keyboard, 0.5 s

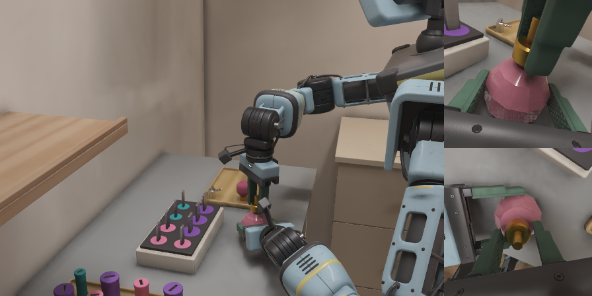R 88 566 1067, -1 100 0, -44 0 90, 40. L 87 625 1064, -23 27 93, 97 0 24, 75. Base. Camera 660, 0 37 93, 100 0 0

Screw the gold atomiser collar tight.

R> e18 x13 L> x10
